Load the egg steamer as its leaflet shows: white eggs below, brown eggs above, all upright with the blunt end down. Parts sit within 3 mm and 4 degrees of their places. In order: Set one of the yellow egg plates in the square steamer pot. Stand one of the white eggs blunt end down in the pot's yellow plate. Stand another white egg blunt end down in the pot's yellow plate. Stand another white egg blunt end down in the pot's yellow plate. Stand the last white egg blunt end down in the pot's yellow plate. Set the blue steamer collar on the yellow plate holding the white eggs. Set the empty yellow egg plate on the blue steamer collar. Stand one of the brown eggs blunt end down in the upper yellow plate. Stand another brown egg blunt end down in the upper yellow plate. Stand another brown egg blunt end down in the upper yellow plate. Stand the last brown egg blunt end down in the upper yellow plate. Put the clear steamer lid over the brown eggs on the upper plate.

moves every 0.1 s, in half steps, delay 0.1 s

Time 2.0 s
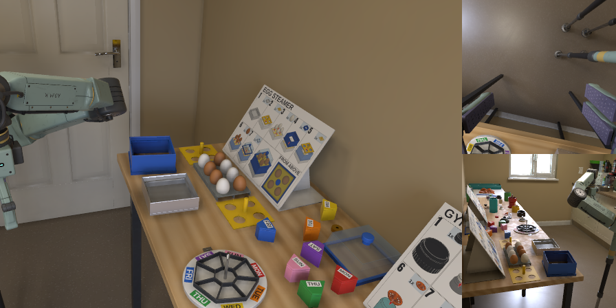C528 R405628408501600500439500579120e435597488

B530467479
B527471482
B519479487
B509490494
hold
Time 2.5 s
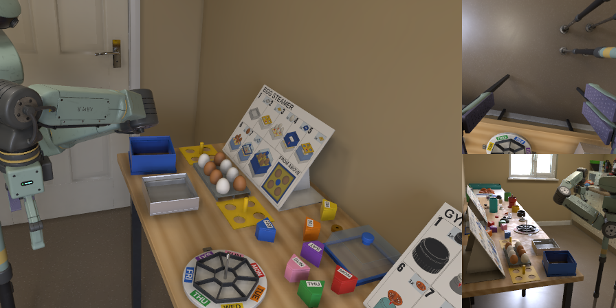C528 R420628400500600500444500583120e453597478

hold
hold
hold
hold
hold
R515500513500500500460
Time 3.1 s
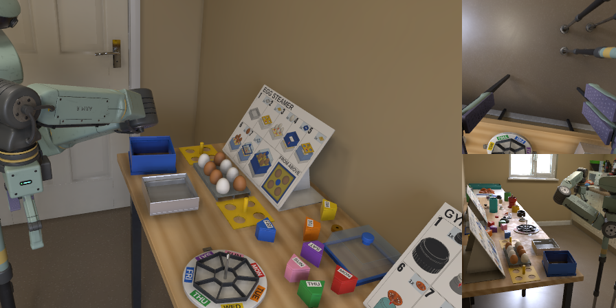C528 R418628400500600500443500582120e452597478

R532500527500498500460
R554500547500496500460
R569500558500494500460
R580500569500492500460
R584500574500488500460
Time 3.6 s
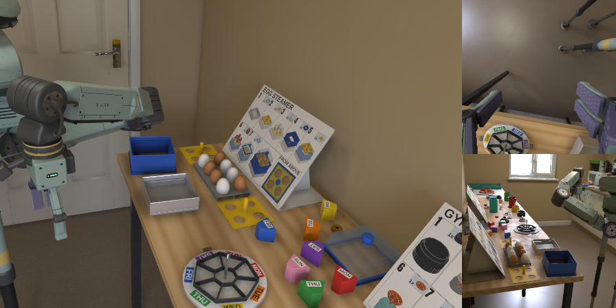C528 R431627411500600499441501581094e456600494

R586500574500486500460e498496594
R588500574502486500500e492492592
R588500574502486500500
R588500574502486500500
R588500574500486498500e479492576
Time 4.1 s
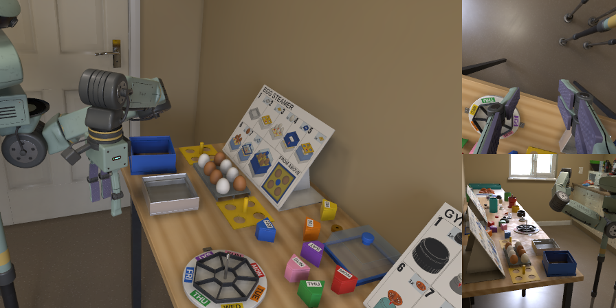C528 R450627428500600499433500574053e456601512

R584500574500486498500e474486572
R584500574500486500500
R586502574502484500500
R588502574502484500500
R584498572500486498500e476484540
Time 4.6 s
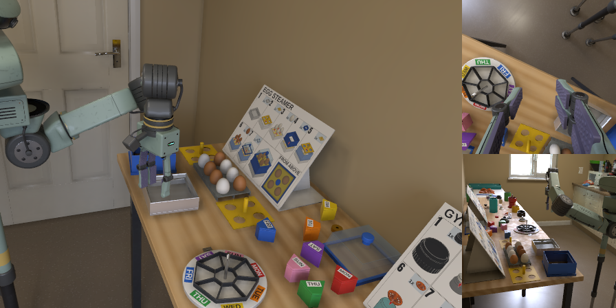C528 R475628450499600500422500563050e450602531

R584498572500486498500e475480536
R588498574500486498500
R586502574500486498500
R588502574502486498500
R586502574502486500500
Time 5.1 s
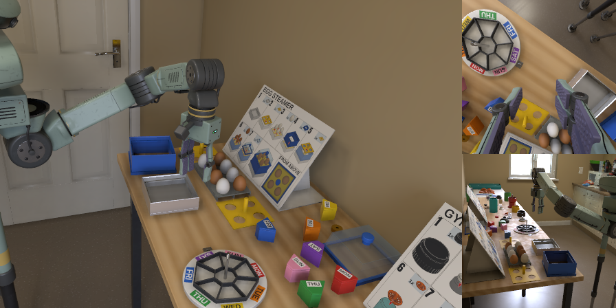C528 R495628468500600499416500554050e447601537

R588504572500486500500
R584516570500486498500
R584530570502486498500
R573550561502486498500
R567568556500486498500
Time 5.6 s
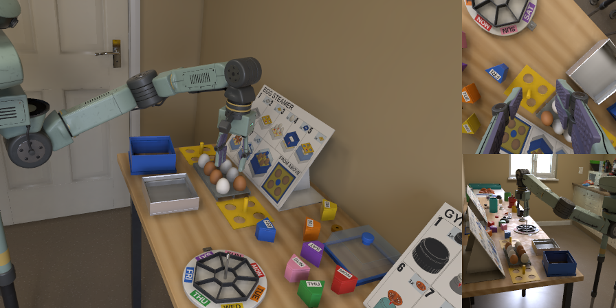C528 R518632489499600500409499542050e449605536

R556580545500490498500
R543582534500492498500
R527570518
R515548511
R508526505
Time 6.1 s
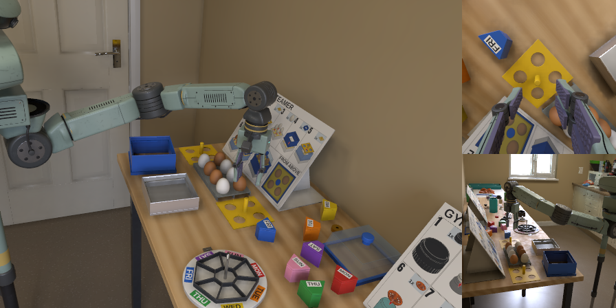C528 R529650499499600500406500535050e452614538

hold
hold
hold
hold
R500514500500500500480
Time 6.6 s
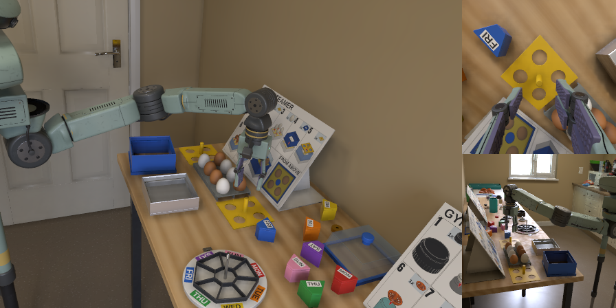C528 R530652499500600500406500535050e452614538

R500532500
R500552502
R500564500
R500562500502500500500
R500548500
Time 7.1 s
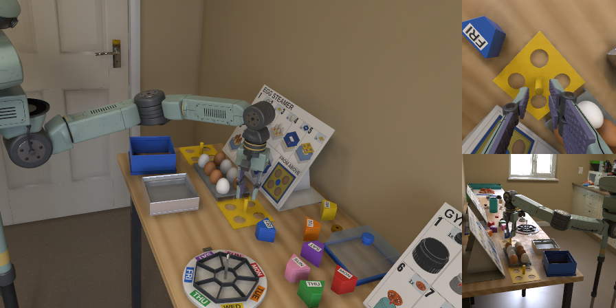C528 R530665499500600500406500535030e452620541

R500534500
R500522500
R500512500
hold
hold
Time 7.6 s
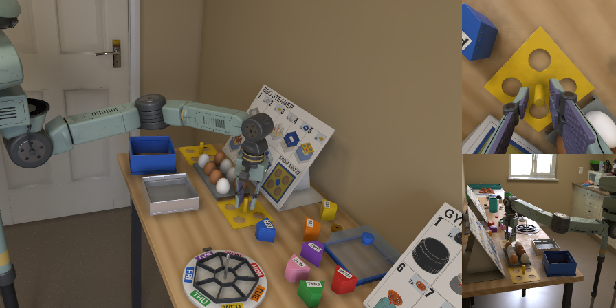C528 R530670499500600501406500535030e452623542

hold
R500498500500500500478
hold
R500500500
hold
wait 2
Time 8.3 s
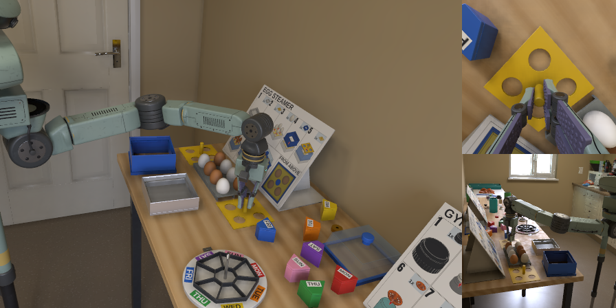C528 R530670499500600501406500535012e452623542

hold
R500500500500500500495
R500490500
R500474500
R500446500
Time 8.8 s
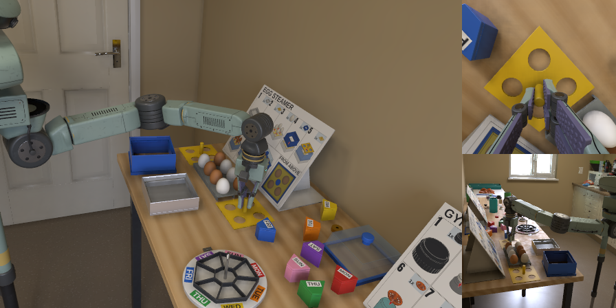C528 R530669499500600501406500535012e452622541

R500420500
R482408502
R451418508500502500500
R418440515e453460560
R400468519500504502500e435464577
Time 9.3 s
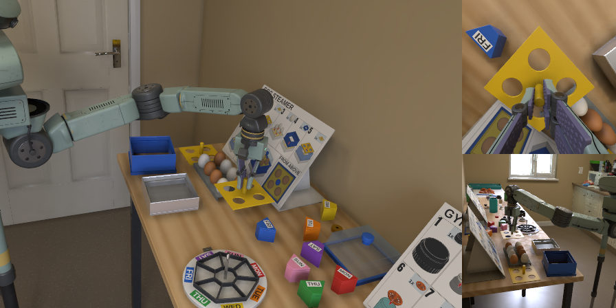C528 R524650500501600501407501536012e446611546

R388490520e431476580
R386500518498504504500
R384500520
R384500520500504502500
R386504520500504502500
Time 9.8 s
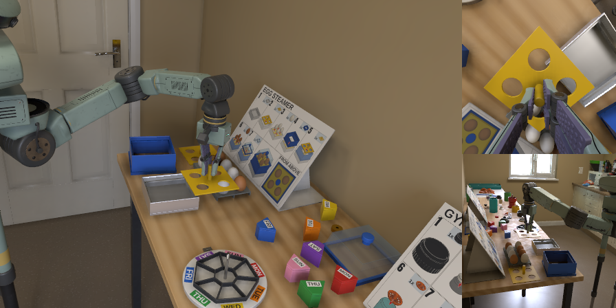C528 R495647505501600500408501539012e427608565

R390510519
R410516516500502504500
R435520510
R461518505
hold
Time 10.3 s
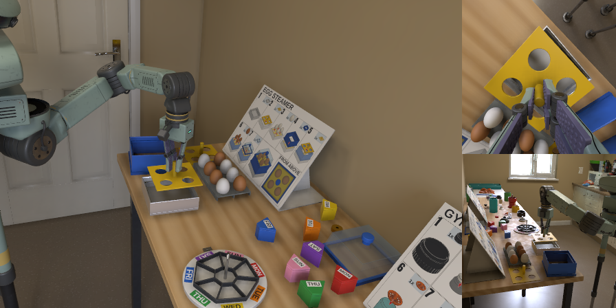C528 R473650508500600501409500541012e414610574

hold
R500500500
hold
hold
R500514500500502500500
R500530502500504500500
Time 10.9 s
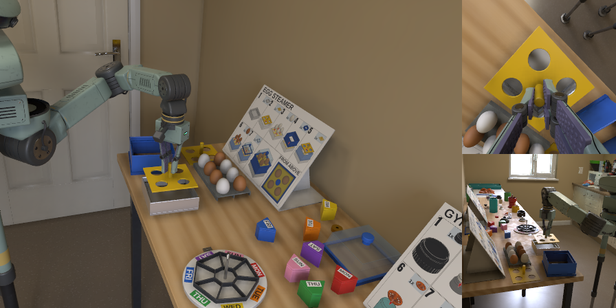C528 R472651508500600501409499541012e414611575

R500538502
R500538500500502498500
R500530500
R500524500
R500520500
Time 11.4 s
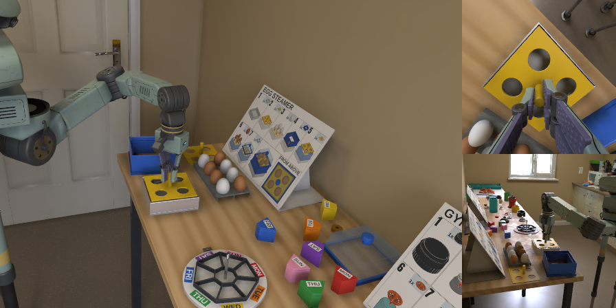C528 R472659508500600501410500543012e414614576

R500518500
R500510500
hold
hold
R500502500500500500538
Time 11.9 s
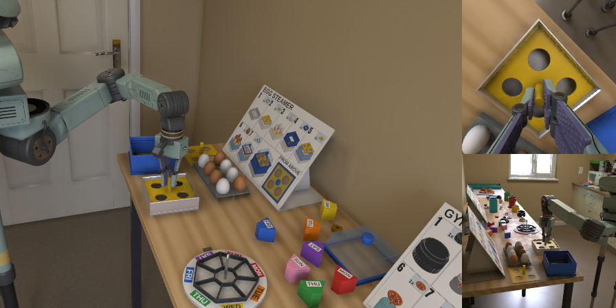C528 R472663508500600501410500543012e414616576

hold
hold
hold
hold
hold
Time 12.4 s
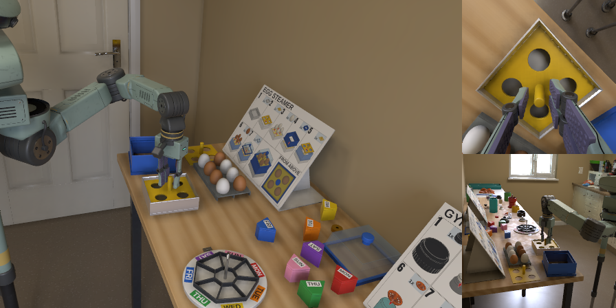C528 R472663508500600501410500543040e414616576

hold
hold
R500490502
R502476504
R508462519500498500500
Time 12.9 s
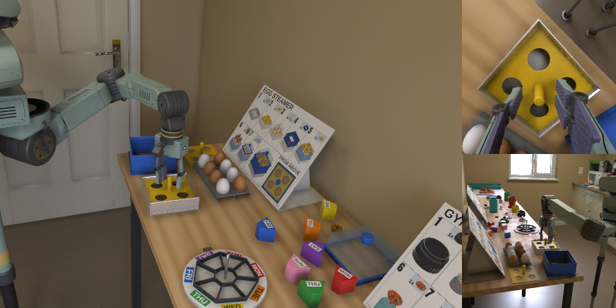C528 R472661509500600501410500543050e414615576

R520456542500496500500
R534462567500492502500e473472506
R543476586500490500500e467468505
R548490597500490500500e471482508
R549498601500490500500
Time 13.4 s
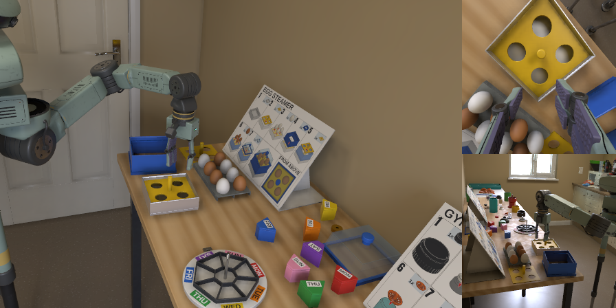C528 R480653527500600500407500537050e408610577

R550500599500490500500
R550502599500490498500
R546504592500490498500
R544510590502490498500
R538516572
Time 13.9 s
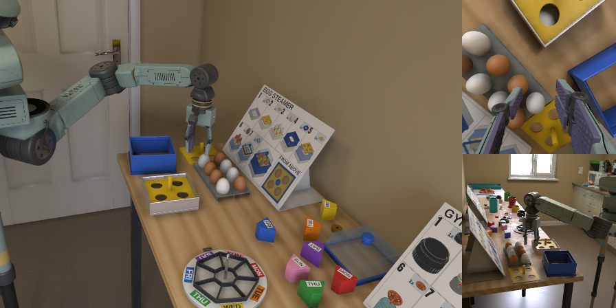C528 R492654552500600499404500528050e408612578

R528518553502496500500
R516514527
R505508510
R502502502
R500500500500500498500
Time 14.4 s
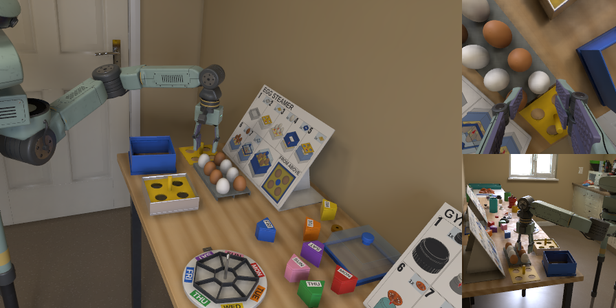C528 R495657559500600500404500527050e409614578

hold
hold
R498518498
R498536498
R500548500
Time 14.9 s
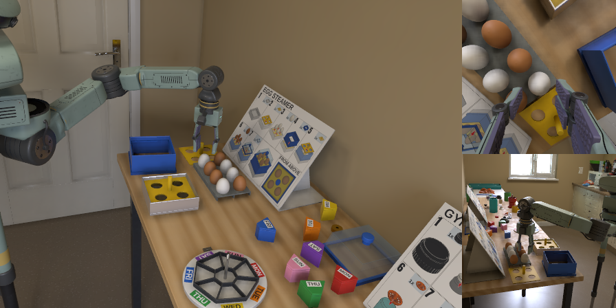C528 R495660559500600500404500527050e408616579

R500548500
R500538498
R500528498
hold
R500504500
